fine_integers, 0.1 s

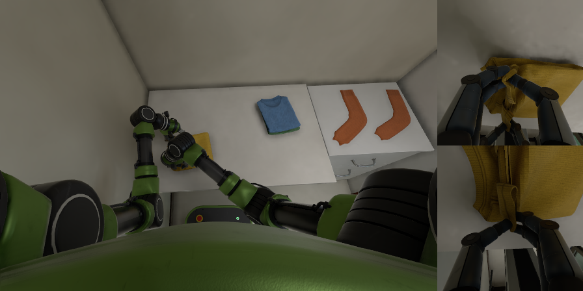R 360 174 832, 8 -10 -99, 21 -97 12, 0, tips 0 -4 140, 12 8 144, -12 7 144. L 495 207 832, 2 -5 -100, 21 -98 5, 0, tips 0 4 141, 12 -9 145, -12 -7 144. Base. Camera 92 1 1657, 40 0 -91, 0 -100 0
35953,17426,83172,30114,3233,969,0,0,-448,14042,1151,824,14447,-1151,676,14386,49477,20650,83208,30713,3248,169,0,0,444,14057,1151,-877,14481,-1152,-749,14432,0,0,0

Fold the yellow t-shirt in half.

35802,18149,82424,30037,3234,958,0,0,1553,12804,1151,-1097,13475,-1152,-1153,13443,49314,21407,82472,30733,3254,172,53,0,-1687,12714,1151,1214,13381,-1151,1223,13345,0,0,0
